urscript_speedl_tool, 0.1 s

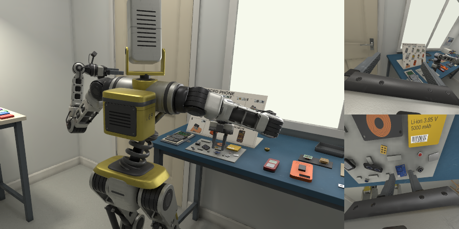R 244 461 1136, -13 97 -22, 90 2 -43, 36. L -289 139 1388, 91 7 41, 41 1 -91, 110. Base. Camera 500, 1 26 97, 100 -4 0

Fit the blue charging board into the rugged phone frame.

speedl(in_tool([0.009, 0.000, 0.046, 0.00, 0.00, 0.00]), a=5) # right
rq_move(172) # right
speedl(in_tool([0.000, 0.000, 0.000, 0.00, 0.00, 0.00]), a=5) # left
rq_move(0) # left
set_base([0.000, 0.000, 0.00])
